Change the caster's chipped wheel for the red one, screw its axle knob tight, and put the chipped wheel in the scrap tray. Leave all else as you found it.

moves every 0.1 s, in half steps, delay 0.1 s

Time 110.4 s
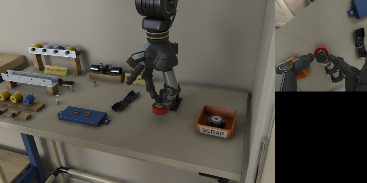C529 R515604427500600500438500578038t500468675i530625657m500530678r470624657e460455363

R500500500500396500500
R500502500498396500500
R500500500498398500500
R500500500500398500500
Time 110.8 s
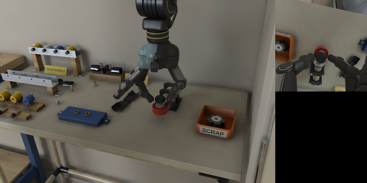C529 R515604427500600500401501515038t500468675i530625657m500530678r470624657e466458355

R500500500500398500500
R500500498500398500500
R500500502500402500500
R500500500500430500500
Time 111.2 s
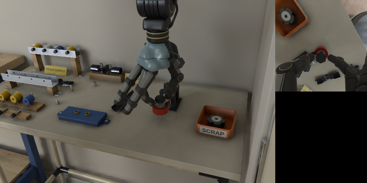C529 R515603427500600500417500445038t500468675i530625657m500530678r470624657e472463346

R500500500500468500500
R498500500
hold
Rm500499500
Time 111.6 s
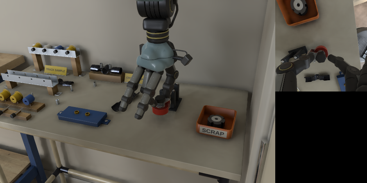C529 R515604427500600500431500427038t500468675i530625657m500530678r470624657e475465343

Rt500503500m500496500
Rt500507500m500495500
Rt500510500m500495500
Rt500504501m500495500
Rt500498500m500495500
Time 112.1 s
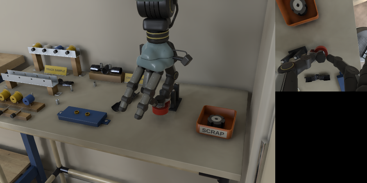C529 R515604427500600500431500428029t500473676i530625657m500525678r470624657e475465343

Rt500507498i500499501m500489497r500499501
Rt500518493i500496504m500475489r500493506
Rt500529488i500492507m500462480
R500500500500528500500t500529487i500492507m500461479r500492506
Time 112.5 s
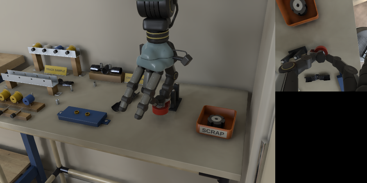C529 R515604427500600500431500428025t500474676i530624658m500522678r470622659e475465343

R500500500500568500500t500529487i500492507m500460479r500492506
R500500500500594500500i500492506r500492506
R500500500500602500500t500528488i500493505r500492505
R500500500500602500500r500492505
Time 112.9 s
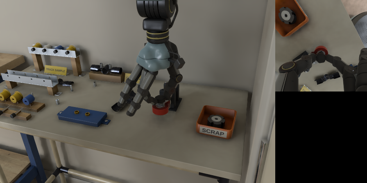C529 R515604427500600500408500460024t500475675i530613667m500522678r470612667e471462348

R500500500500600500500i500499501r500492505
R500500500500600500500r500492505
R500500498500600500500
R500500498500602500500
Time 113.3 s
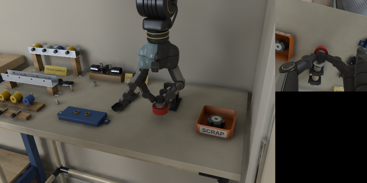C529 R515604427500600500405500531024t500475675i530608671m500522678r470603673e465458356

R500500498500604500500
R500500498500604500500
R500500498500604498500
R500500498500606498500
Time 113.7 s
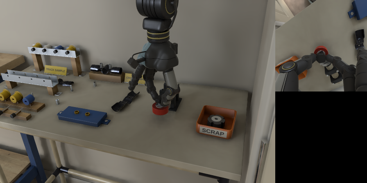C529 R515604427499600500451499587024t500475675i530608670m500522678r470600675e460455364

R500500498500606500500
R500500498500606500500
R500500498500606500500
R500500498500606500500
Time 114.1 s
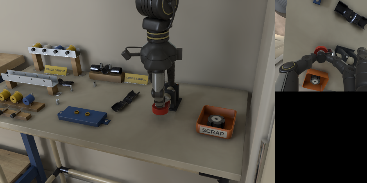C529 R515604427500600501525499597024t500475675i530608670m500522678r470600675e454453372

R500500498500606500500
R498500498500606500500
R498500498500606500500
R498500498500606500500
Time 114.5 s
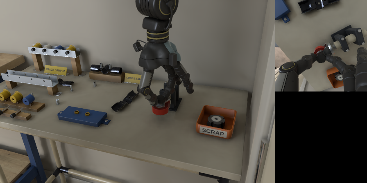C529 R515604428500600501585499553024t500475675i530608670m500522678r470600675e448452380

R498500498500604500500
R498500498500604500500e478504535
R498500498500598502500
R498500498500576502500
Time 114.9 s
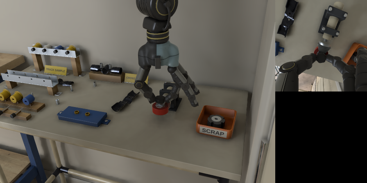C529 R515604428500600501598500480024t500475675i530608670m500522678r470600675e443453388

R498500498498554500500
R498500498498544500500
R498500498500544500500
R498500498500542500500
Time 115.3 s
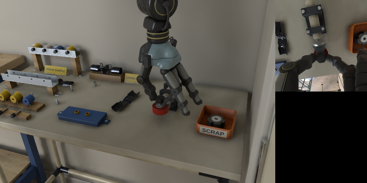C529 R515604428500600500579500438024t500475675i530608670m500522678r470600675e440453393

R498500498500542500500
R498500498500542500500
R498498498500544500500
R498498498500544500500
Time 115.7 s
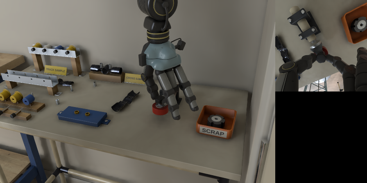C529 R515604428500600500556500417024t500475675i530608670m500522678r470600675e438454396

R498500498500542500500
R498500498500542500500
R498498498500544502500
R498500498500544502500
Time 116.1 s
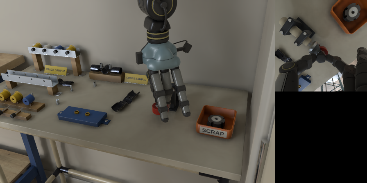C529 R515604427501600500528500404024t500475675i530608670m500522678r470600675e435455400

R498500498500540500500
R498498498500530500500
R500500500500494500500
R502500500
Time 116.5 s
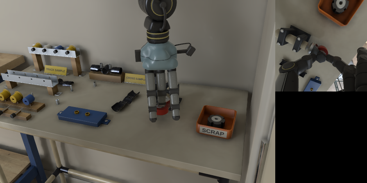C529 R515604427500600500502500400024t500475675i530608670m500522678r470600675e434456403

hold
hold
hold
Rt500521492m500468486r500499500
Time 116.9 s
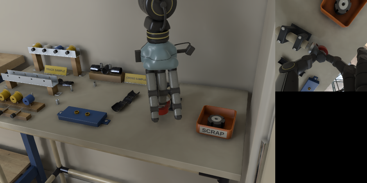C529 R515604427500600500509500400024t500475675i530608670m500522678r470600675e434456402

Rt500507498m500489497
Rt500499500m500500501r500501500
Rm500501500r500501500
hold
Rt500500499m500500499
Rt500498499m500502499
Rt500493500i500505496m500507500r500508495
Rt500488500i500509494m500511500r500513492
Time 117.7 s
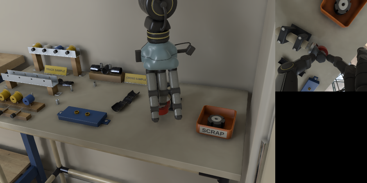C529 R515604427500600500509500400031t500472675i530609670m500526678r470600675e434456402

Rt500487500i500510493m500512500r500514491
Rt500489500i500511491m500510500r500514490
Ri500508493r500512491
Rt500497501r500509492
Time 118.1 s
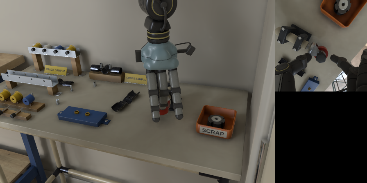C529 R515604427500600500509500400057t500459675i530619662m500539678r470617664e434456402

hold
R500496500i500505496r500503497
R500476500
R498454498
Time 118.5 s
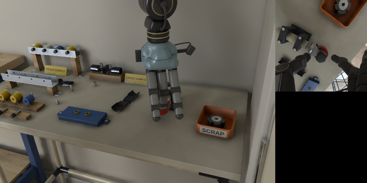C529 R515603428500600500509500400060t500457676i530622659m500540678r470624658e434456402

R495436495
R487432492
R473430483
R457430470
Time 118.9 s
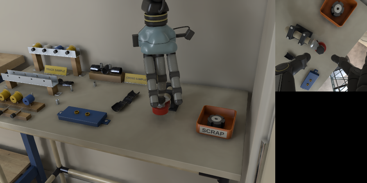C529 R513591426500600500509500400060t500457676i530625657m500540678r470624657e429450398

R444432461
R438436458
R440442461
R448448464
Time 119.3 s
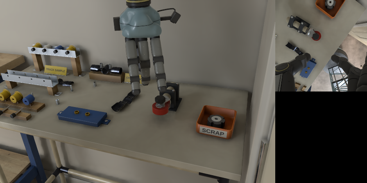C529 R502577419501600501509501400060t500457676i530625657m500540678r470624657e417440386

R462462473
R475476483
R487488492
hold
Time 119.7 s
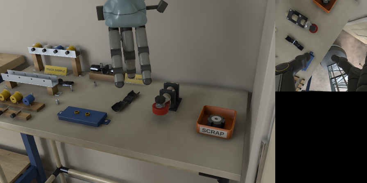C529 R494570414500600501509501400060t500457676i530625657m500540678r470624657e408434376

hold
hold
hold
hold
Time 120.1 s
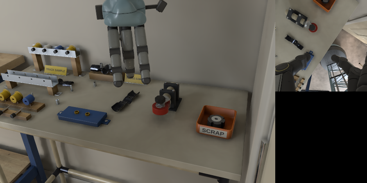C529 R494570413500600500509500400060t500457676i530625657m500540678r470624657e408433376

hold
hold
hold
hold
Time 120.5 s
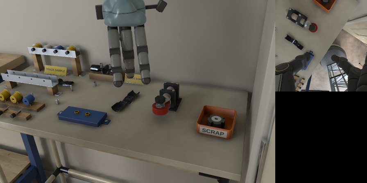C529 R494570413500600500509500400060t500457676i530625657m500540678r470624657e408433376

hold
hold
hold
hold
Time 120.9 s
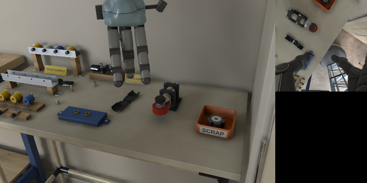C529 R494570413500600500509500400060t500457676i530625657m500540678r470624657e408433376

done
